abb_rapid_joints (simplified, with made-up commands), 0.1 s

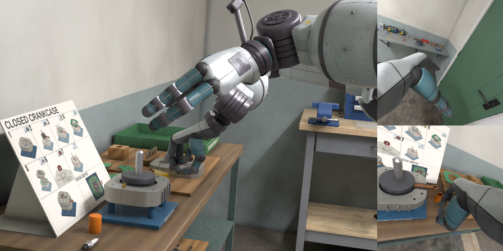R joints 123 39 -108 128 48 -87 122, 640 -62 948, 7 12 -99, 91 -42 1, 0, tips 24 47 133, 28 68 135, 9 56 78. L joints 80 113 -42 139 49 -80 153, 531 590 1236, 79 5 -61, 9 -100 3, 119, tips 21 14 152, 30 -130 154, 6 -130 154. Torso joints 441. Base. Camera 272 1553 1380, 21 -96 -17, -97 -23 7
T_ROB_R: MoveAbsJ [122.9,39.1,-107.7,127.7,47.5,-86.9,121.6], v10, fine, tool0;
T_ROB_R: g_MoveTo 0.0;
T_ROB_R: Set_thumb [24.1,46.5,132.8];
T_ROB_R: Set_index [27.7,68.2,135.4];
T_ROB_R: Set_middle [8.6,56.0,78.4];
T_ROB_L: MoveAbsJ [79.9,112.8,-42.3,138.5,49.1,-79.6,152.6], v10, fine, tool0;
T_ROB_L: g_MoveTo 119.0;
T_ROB_L: Set_thumb [21.4,13.5,151.9];
T_ROB_L: Set_index [29.9,-129.6,153.6];
T_ROB_L: Set_middle [5.8,-130.1,154.5];
Set_torso [440.7];
Set_base [0.0,0.0,0.0];

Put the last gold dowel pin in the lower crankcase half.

T_ROB_R: MoveAbsJ [121.9,41.4,-106.7,129.8,44.0,-85.3,124.9], v100, fine, tool0;
T_ROB_R: Set_thumb [24.3,49.0,131.8];
T_ROB_R: Set_index [27.7,64.4,133.9];
T_ROB_R: Set_middle [8.6,56.0,78.3];
T_ROB_L: MoveAbsJ [80.0,112.8,-42.1,138.6,49.2,-79.7,152.6], v10, fine, tool0;
T_ROB_L: Set_thumb [21.3,13.5,151.9];
T_ROB_L: Set_index [29.9,-129.5,153.6];
T_ROB_L: Set_middle [5.8,-130.0,154.5];
Set_base [0.1,0.0,0.0];
